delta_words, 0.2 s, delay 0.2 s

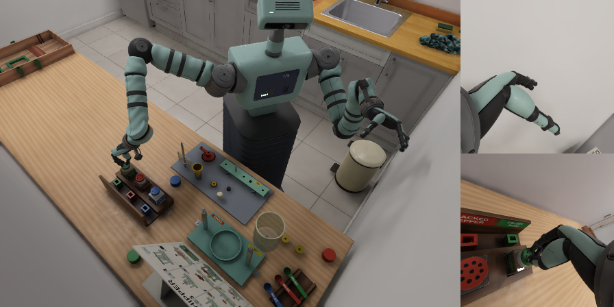R -401 906 669, 0 100 0, -100 0 0, 7, tips 12 30 104, 18 50 105, 4 49 105. L 421 557 499, -48 13 -87, -86 11 49, 81, tips 13 10 103, 18 -89 104, 3 -89 105. Base. Camera 1896, 2 78 63, 100 -2 0

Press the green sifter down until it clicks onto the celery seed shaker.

R right 1 down 13 tipaway 0 open 2t500499501i500500500m500500500 L right 1 B500500500
